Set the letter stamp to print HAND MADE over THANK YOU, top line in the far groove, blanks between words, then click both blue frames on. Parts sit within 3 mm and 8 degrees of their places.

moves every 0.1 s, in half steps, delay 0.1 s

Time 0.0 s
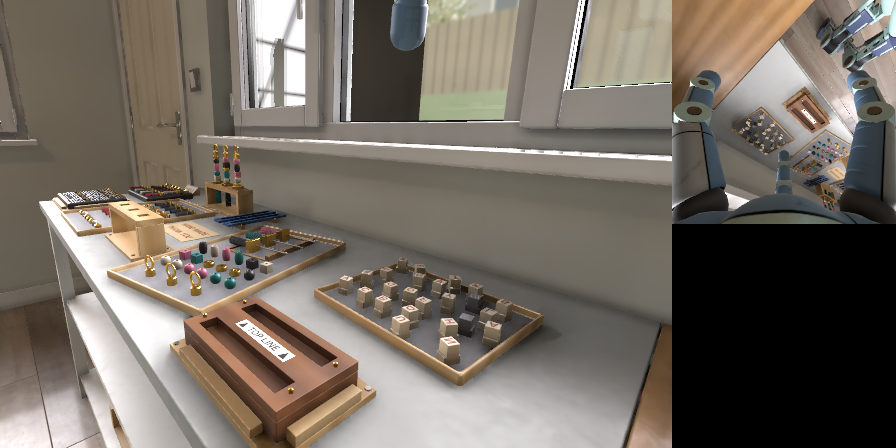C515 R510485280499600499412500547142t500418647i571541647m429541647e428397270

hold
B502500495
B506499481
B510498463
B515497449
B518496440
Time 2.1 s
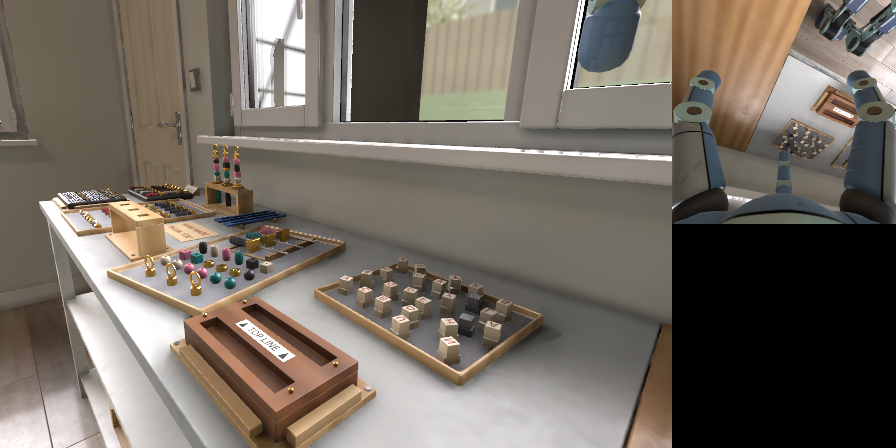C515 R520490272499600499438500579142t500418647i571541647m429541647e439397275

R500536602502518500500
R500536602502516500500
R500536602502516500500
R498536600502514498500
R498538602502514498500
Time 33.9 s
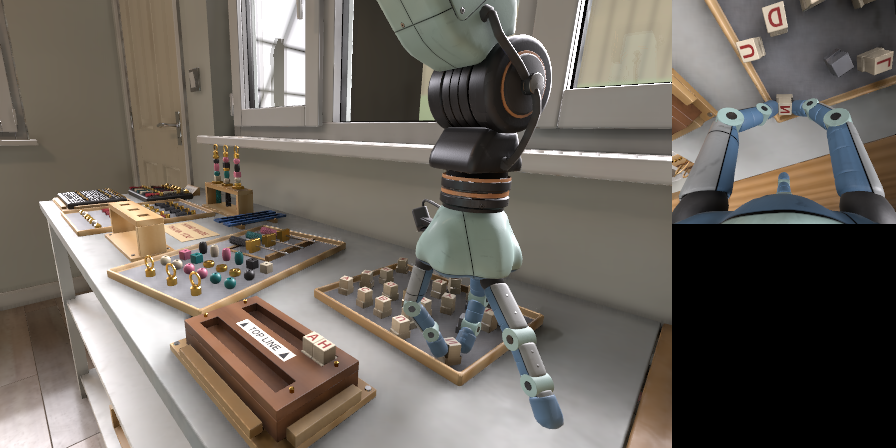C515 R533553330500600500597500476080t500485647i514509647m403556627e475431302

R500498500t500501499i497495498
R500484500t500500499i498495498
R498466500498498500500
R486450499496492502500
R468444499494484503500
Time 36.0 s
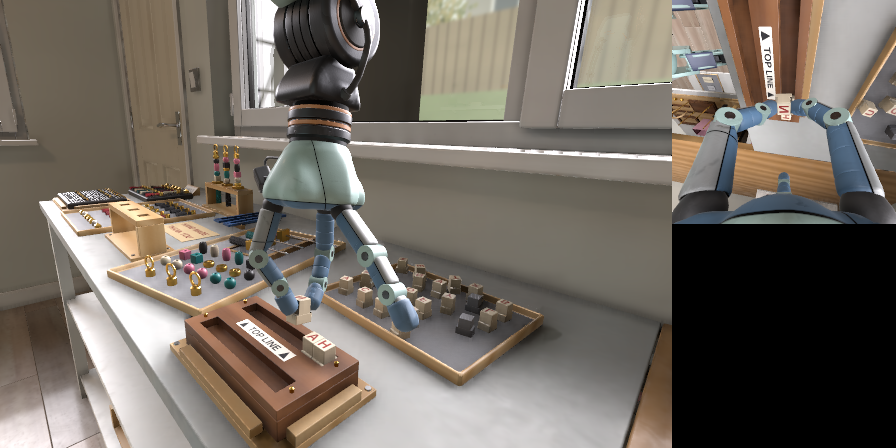C515 R494539327494598482597510523080t500484647i514508647m403556627e453412302

R500522496500506496500
R502522498
R502516500502502500500
R502510500502502500500
R500506500
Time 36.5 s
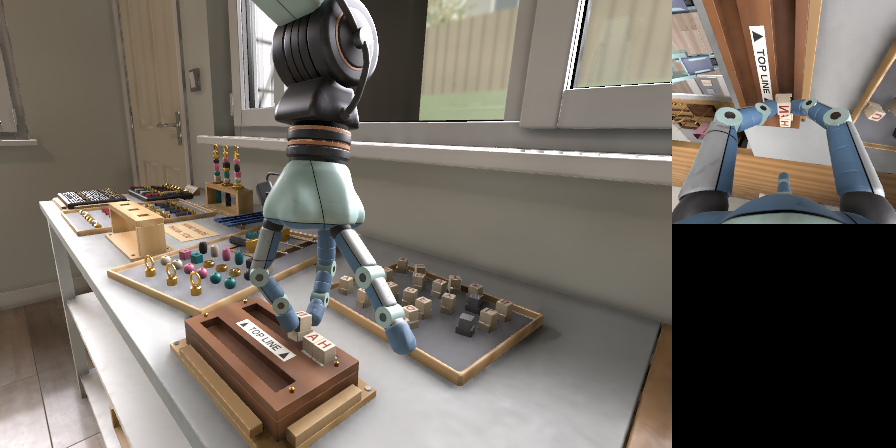C515 R495543327495598483598509520080t500484647i514508647m403556627e455414303

R502504502
R502504502
R502504500
R502504500500500498500
R498506496507500493500
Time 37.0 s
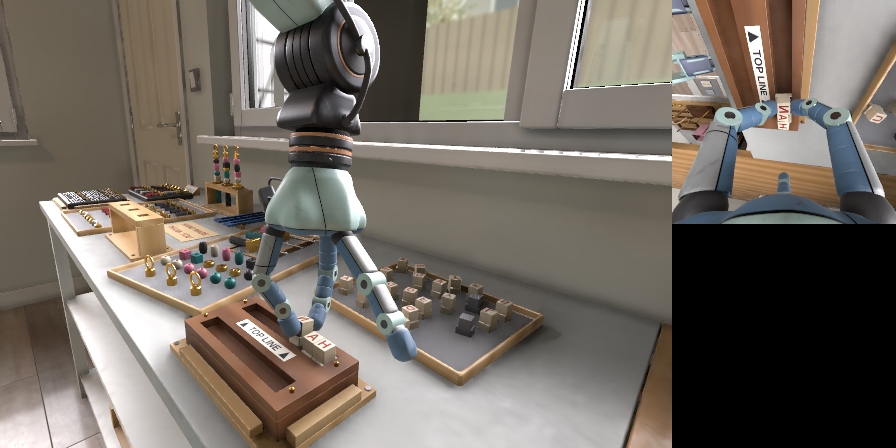C515 R495545327495598483598508520080t500484647i514508647m403556627e456415304

R497508492513500487500
R499506490517500488500
R501504490517500492500
R503504492514500499500
R502504496512500505500
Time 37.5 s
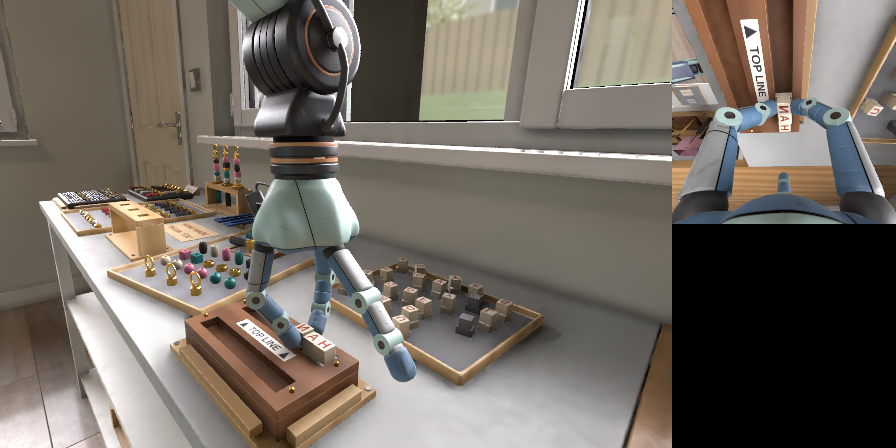C515 R495546325503600496598498520080t500484647i515507647m403556627e454412300

hold
R500500500502500502500
R500500500
hold
Rt500498500i502501500
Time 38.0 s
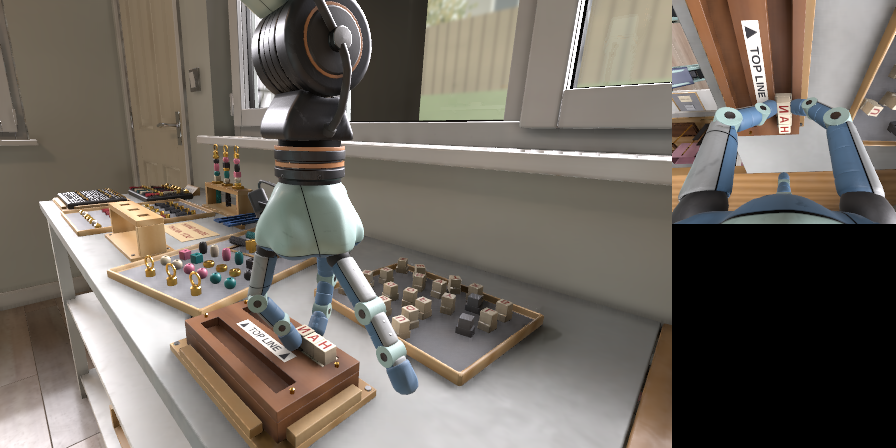C515 R495547325500600500598500520080t500484647i515507647m403556627e455412299

hold
hold
Rt500498500i502501500
Rt500497500i502502500
Rt500498500
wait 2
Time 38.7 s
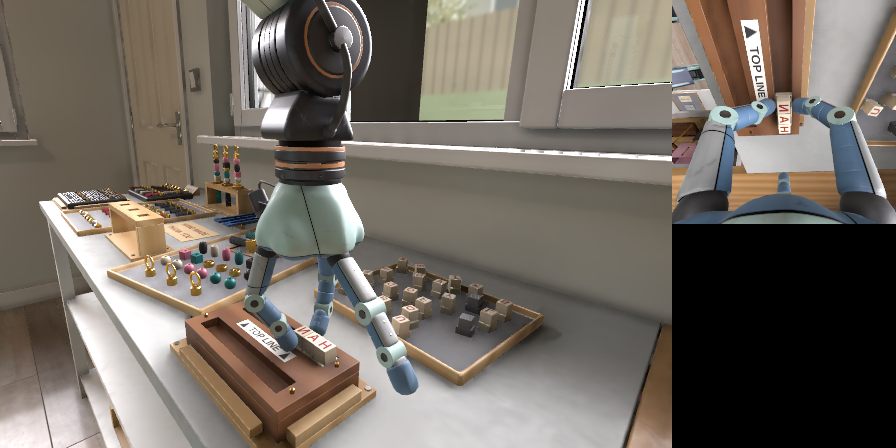C515 R495547325500600500598500520086t500479647i518510647m403556627e455412299

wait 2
R500482500500498500500
R504468502500492500500
R515468512500474500500
R530476523500454500500
R545482535500442500500
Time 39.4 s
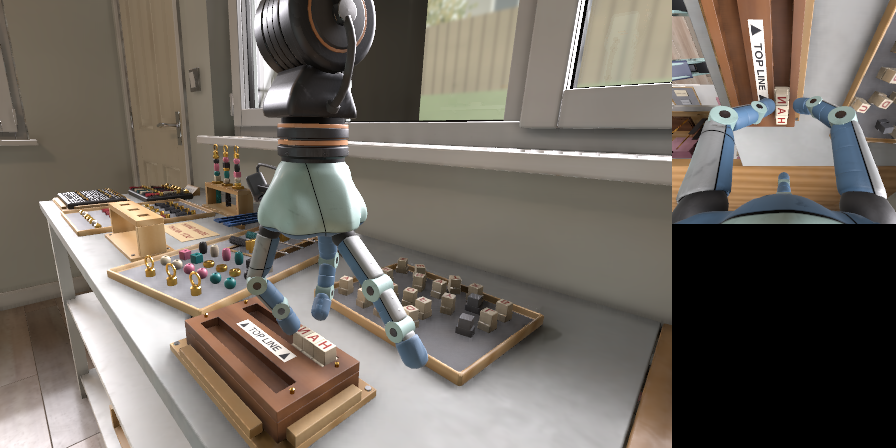C515 R497542326500600500596500529086t500480647i518510647m403556627e453410297

R554488544500434500500
R563496551500430500500
R569502555500430500500
R569508555500432498500
R563512553500432498500
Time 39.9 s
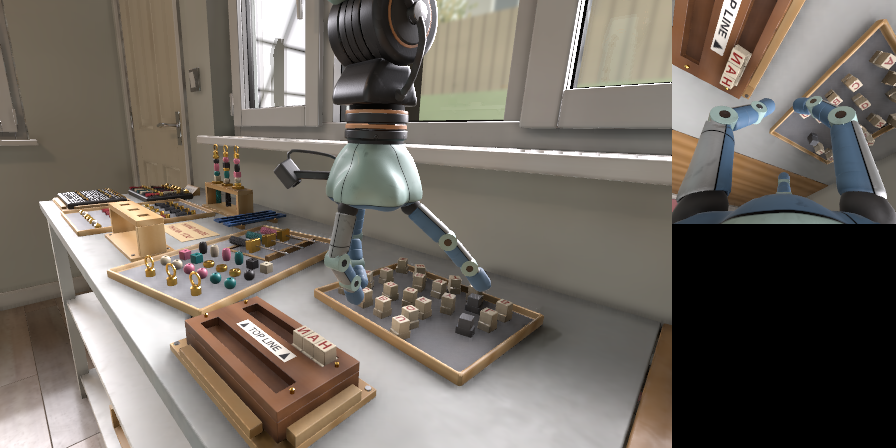C515 R512539338499600500561500579086t500480647i518510647m403556627e460417303

R552514545500436498500
R541516534500446498500
R530518525500456498500
R520518518500466500500
R513518511502478500500
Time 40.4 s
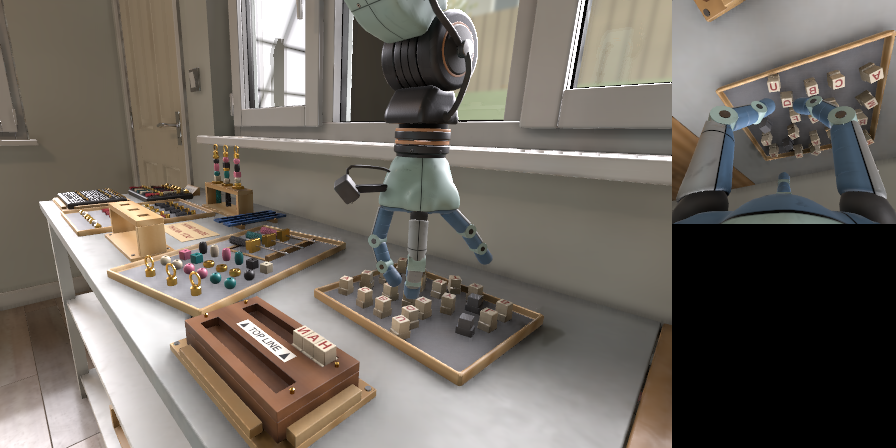C515 R525543350500600499511501599086t500480647i518510647m403556627e468429309

R506518505502488498500
R504510502
R502504502500498500500
R500500500
hold
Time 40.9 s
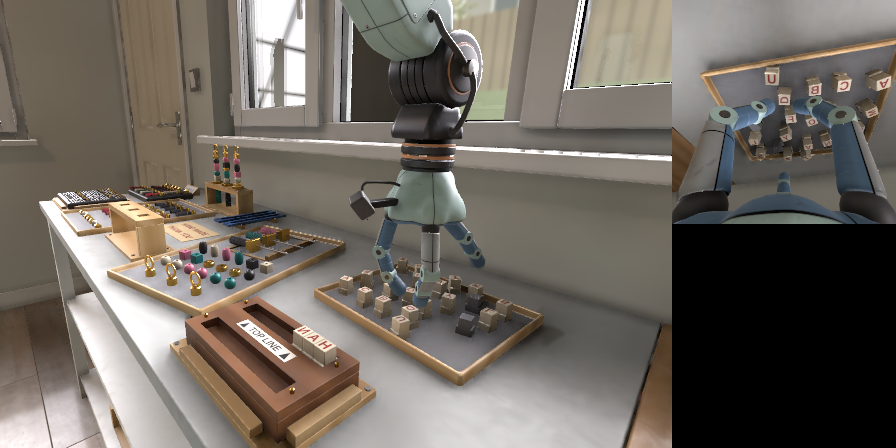C515 R527546351500600500499500600086t500480647i518510647m403556627e470432311

hold
hold
R504508500500504500500
R506516501
R504522500500502500500
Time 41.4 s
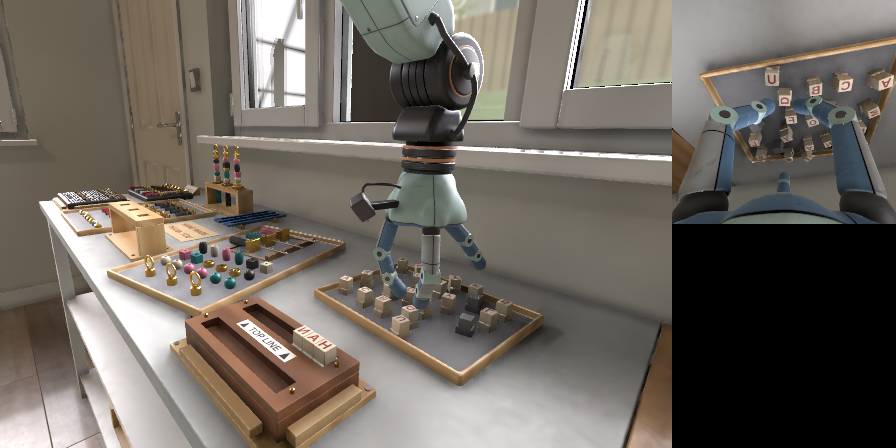C515 R527548351500600500501500600086t500480647i518510647m403556627e471432311

R502524500
R500522500
R500514500
hold
hold
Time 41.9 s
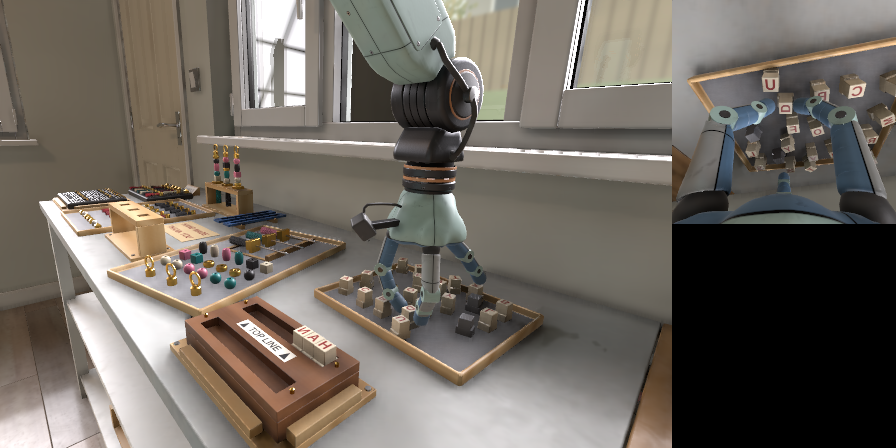C515 R528553351500600500501500600086t500480647i518510647m403556627e472436312

R500500500
hold
Rt500502500i498499500
hold
Rt500502500
Rt500503500i498499500
Rt500503500i498499500
Ri498499500
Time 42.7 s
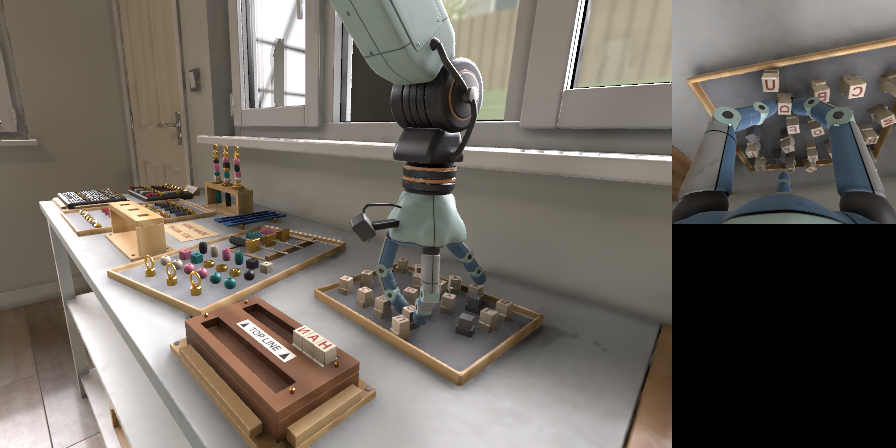C515 R528553351500600500501500600082t500483647i516509647m403556627e472436312

Ri498499500
Rt500502500i498499500
Rt500503500i498499500
Rt500503499i497498499
hold
Ri496497498
Rt500501498i497496498
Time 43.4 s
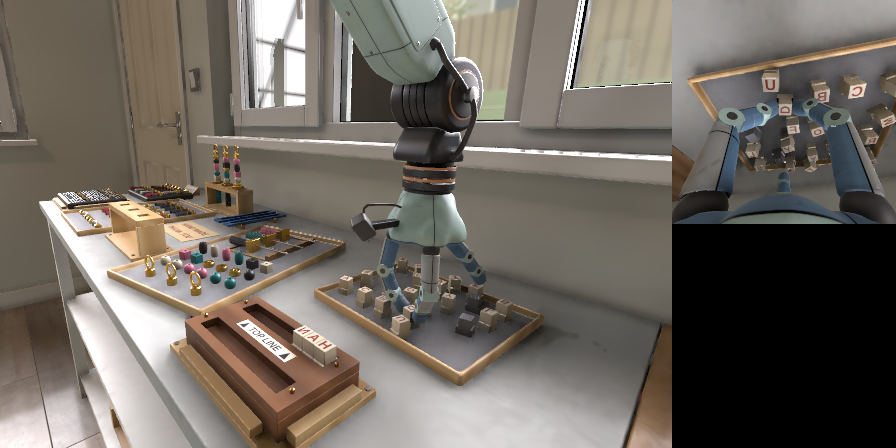C515 R528553351500600500501500600080t500485647i515509647m403556627e472436312

R500498500
R500482500
R498464500500504500500
R491452493498518500500
R477450486494536501500
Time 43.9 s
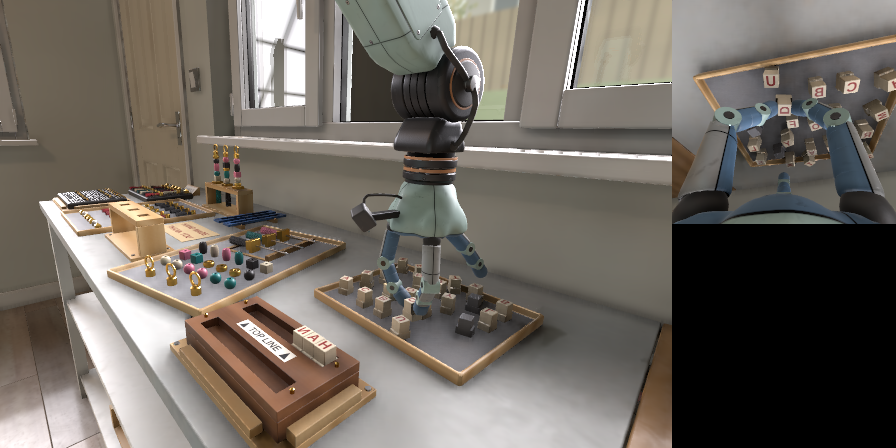C515 R528549351500600500502500600080t500484646i514508647m403556627e471433311

R458456476492552501500
R443466468490562501500
R430476461488566501500
R422482456488568501500
R420488456488568499500
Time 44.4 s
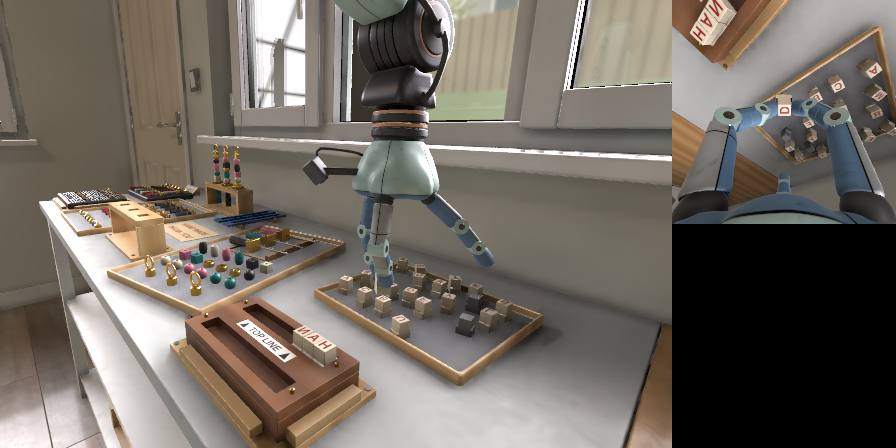C515 R515538344499600493549507587080t500484646i514508647m403556627e462421307

R420494456488568497500
R431500463488562497500
R447504470488554497500
R460508480490544497500
R471508485492534497500
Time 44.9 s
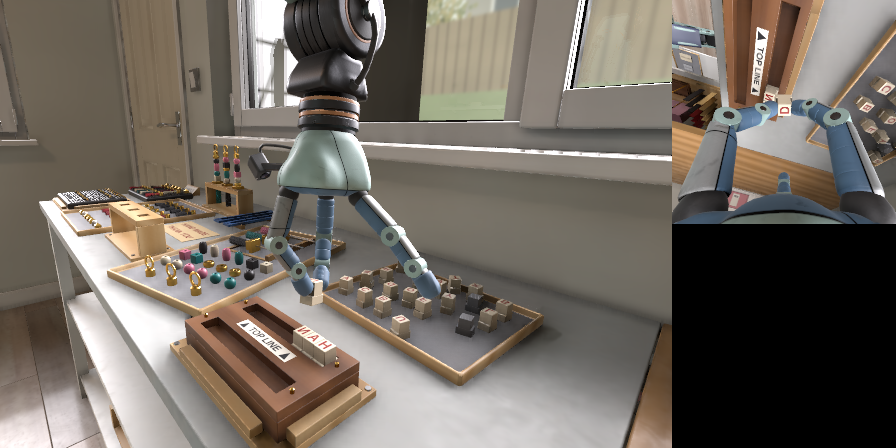C515 R496537333496599484589511544080t500484646i514508647m403556627e453413303

R483508490494524497500
R490510495496514498500
R494508497498506500500
hold
hold
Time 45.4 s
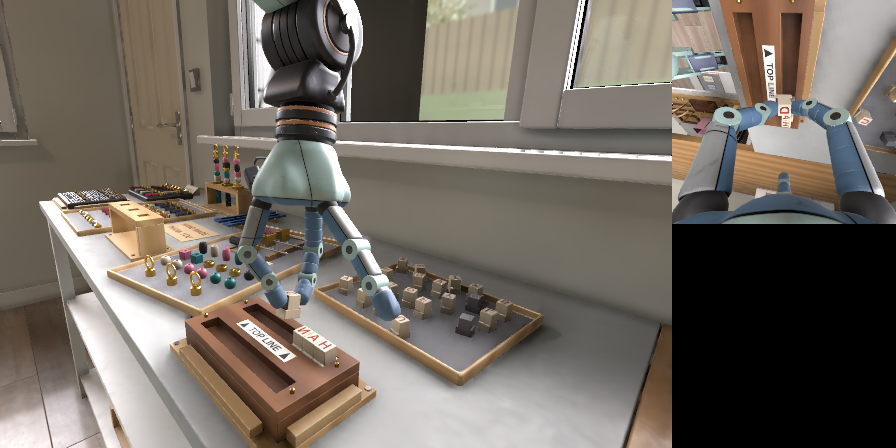C515 R491539330494598481596510524080t500484646i514508647m403556627e452412304

hold
hold
R502510500507498495500
R502520498511496489500
R500520498
R500516498502498496500
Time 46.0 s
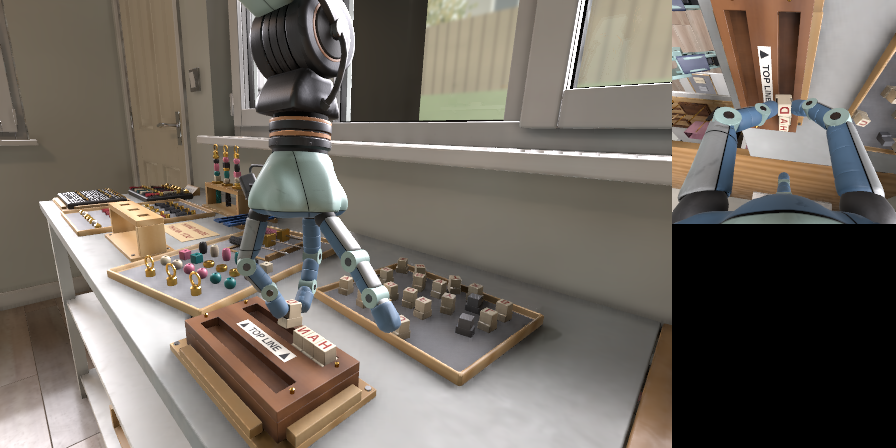C515 R492542330499599485596505526080t500484646i514508647m403556627e452412303

R500512500
R500506500
R502504502
R504504502
R504504502
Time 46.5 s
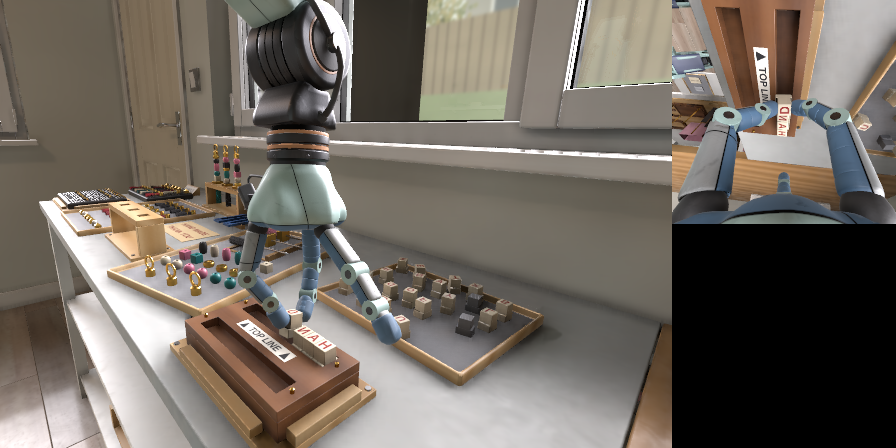C515 R492544330500599486596504527080t500484646i514508647m403556627e453413304

R502504500
R498504496507500493500
R497506492513500487500
R499506490517500488500
R501506488519500492500
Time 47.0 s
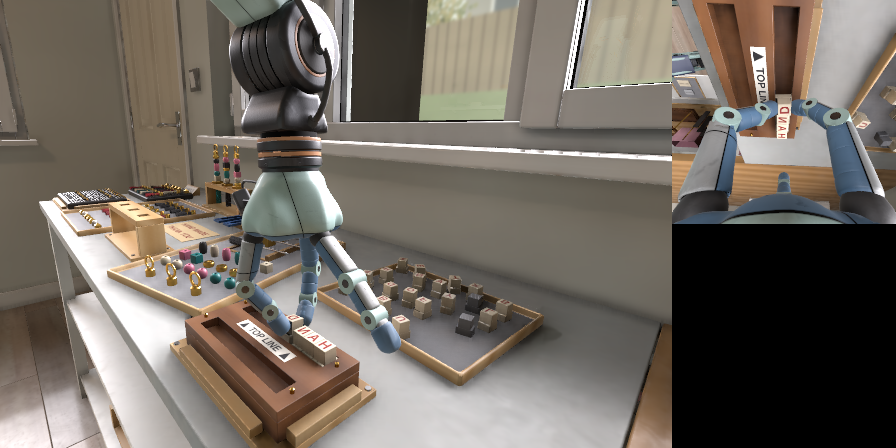C515 R492546329506600492596497527080t500484646i514508647m403556627e452412303

R503504490516500500500
R502502496512500505500
hold
hold
hold
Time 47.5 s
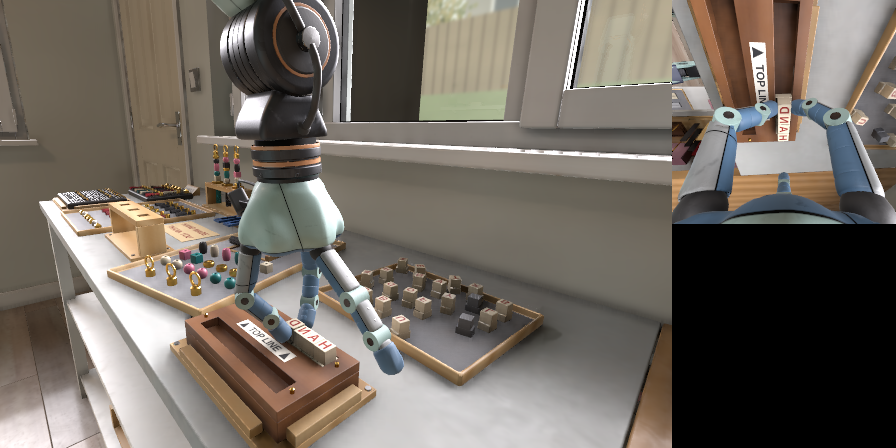C515 R492546328505600503596494526080t500484646i514508647m403556627e452410299

Rt500498500i502501500
hold
hold
Rt500498500i502501500
Rt500497500i502501500
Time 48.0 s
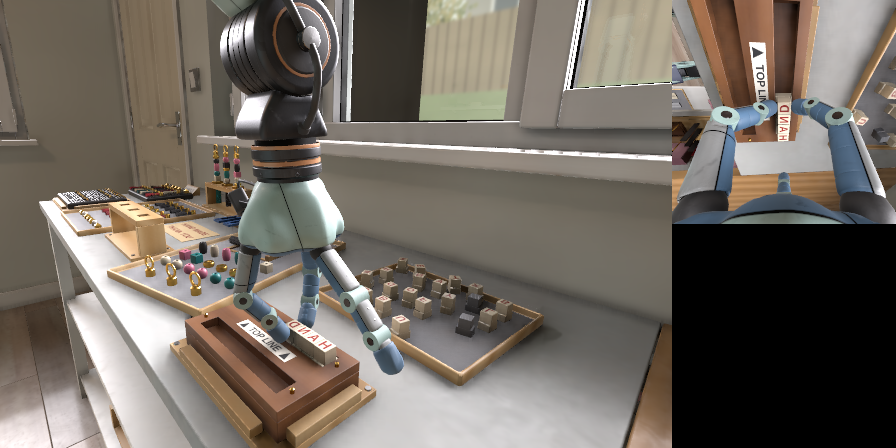C515 R492546328505600503596494526083t500482646i516509647m403556627e452410299

Ri502501500
Rt500498501
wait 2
R502484500500498500500
R506470503500490500500
R513470507498472502500
